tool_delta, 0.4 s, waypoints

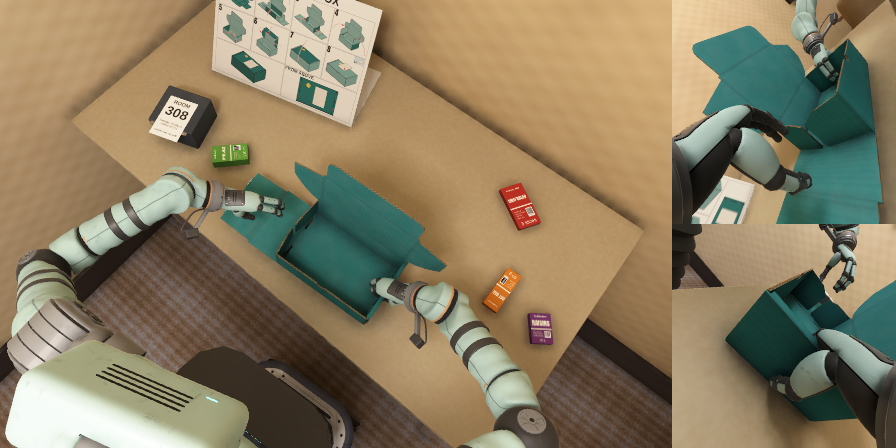R 91 1123 270, -12 99 8, -82 -14 56, 3, tips 12 32 103, 15 47 104, 5 48 105. L -164 1028 429, 36 93 7, -93 36 -2, 56, tips 13 -5 104, 18 -74 105, 4 -73 105. Base. Camera 1144, -1 93 37, 100 1 0

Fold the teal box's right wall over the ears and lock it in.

R492457494500500500497t507529483i501483491m500493497 L480522504516513444501t500500500i500499500m500501500 B500500500
